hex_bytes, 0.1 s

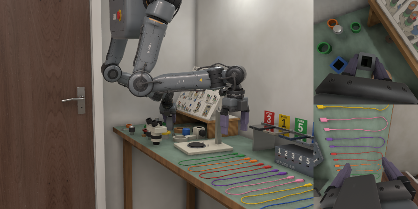R 295 334 1464, 0 100 0, -82 0 -57, 94. L 77 467 2302, 13 82 56, 97 0 -22, 44. Base. Camera 528, 0 16 99, 100 0 0

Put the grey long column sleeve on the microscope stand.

80080080080080080000086B8007657F07FE816A3C800800800
